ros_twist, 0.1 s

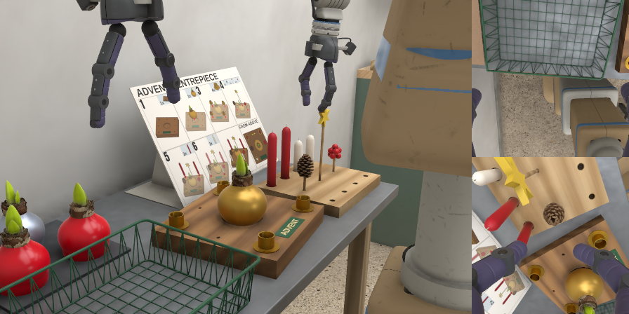R 338 -402 234, 9 5 -99, -79 61 -4, 42, tips 0 -30 146, 0 29 146. L 372 171 337, 0 0 -100, 0 -100 0, 126, tips 0 75 146, 0 -74 147. Base. Camera -11 650 464, 44 -84 -31, -89 -46 0

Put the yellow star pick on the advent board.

right_twist: {linear: {x: -0.001, y: -0.098, z: 0.034}, angular: {x: -0.08, y: 0.09, z: 0.70}}
right_gripper: {position: 0.042}
right_thumb: {thumb_x: 0.000, thumb_y: 0.000, thumb_z: 0.000}
right_index: {index_x: 0.000, index_y: 0.000, index_z: 0.000}
left_twist: {linear: {x: 0.000, y: 0.000, z: 0.000}, angular: {x: 0.00, y: 0.00, z: 0.00}}
left_gripper: {position: 0.126}
left_thumb: {thumb_x: 0.000, thumb_y: 0.000, thumb_z: 0.000}
left_index: {index_x: 0.000, index_y: 0.000, index_z: 0.000}
cmd_vel: {linear: {x: 0.000, y: 0.000}, angular: {z: 0.00}}
